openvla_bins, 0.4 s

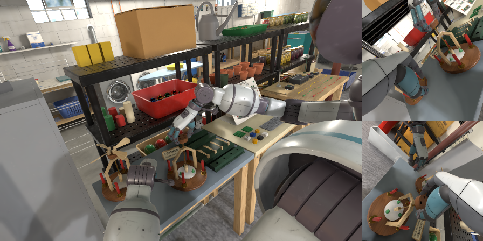R 7 88 985, -3 74 67, -87 31 -39, 49, tips 21 22 153, 30 92 155, 6 92 155. L -136 268 869, -8 73 68, 9 68 -72, 16, tips 21 -33 153, 23 -84 155, 9 -54 93. Base. Camera 1546, -11 -88 -46

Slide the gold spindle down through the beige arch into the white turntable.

128 131 130 128 128 128 74 128 128 128 128 128 128 128 128 128 128 128 128 128 128 128 34 128 128 128 128 128 128 128 128 128 128 128 128
